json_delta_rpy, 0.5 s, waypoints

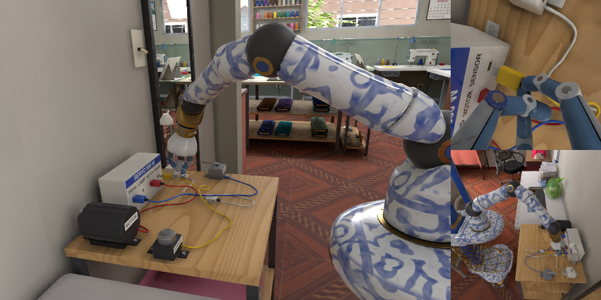R 670 -213 60, 32 -9 -94, -93 13 -33, 8, tips 0 22 116, 8 -2 143, -5 0 142. Base. Camera 298 601 448, 24 -91 -33, -97 -24 -3

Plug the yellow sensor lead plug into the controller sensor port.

{"arm": {"position": {"x": 15.4, "y": 0.0, "z": -1.0}, "rotation": {"roll": -0.1, "pitch": 0.8, "yaw": -0.8}, "grip": 0.10, "thumb": {"thumb_x": 0.0, "thumb_y": -0.1, "thumb_z": 0.1}, "index": {"index_x": -17.3, "index_y": -3.0, "index_z": -10.2}, "middle": {"middle_x": 18.1, "middle_y": -1.0, "middle_z": -11.6}}}
